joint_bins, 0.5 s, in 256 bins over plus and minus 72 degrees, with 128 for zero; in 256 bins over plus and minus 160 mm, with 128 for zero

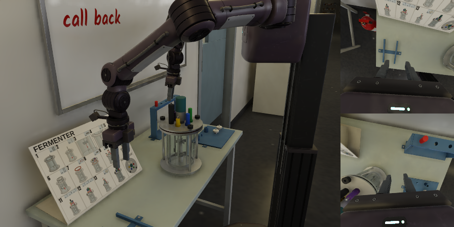R joints 94 50 -123 105 -56 -11 -33, 464 -245 278, 13 -1 -99, -9 -100 0, 34. L joints 88 43 -124 71 -55 9 -76, 537 349 239, 0 0 -100, -29 -96 0, 44. Torso joints 940. Base. Camera 253 1108 691, 15 -93 -34, -99 -15 -2

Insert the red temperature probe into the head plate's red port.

123 126 127 91 136 147 100 78 128 128 128 128 128 128 128 103 128 128 128 128
